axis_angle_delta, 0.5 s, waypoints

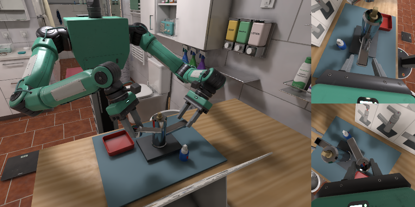R 722 -61 154, 34 27 -90, 61 -79 -1, 43. L 707 165 107, -2 -62 -78, -100 2 1, 57. Base. Camera 1172 -239 531, -76 43 -49, 49 87 1

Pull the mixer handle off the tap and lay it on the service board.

right position: 1.5 -5.4 -8.0; rotation: -0.02 -0.01 -1.00 19.9; gripper: 3.3
left position: -2.0 -3.5 7.0; rotation: 0.31 0.21 0.93 37.2; gripper: 7.5
base: 0.0 0.0 0.0
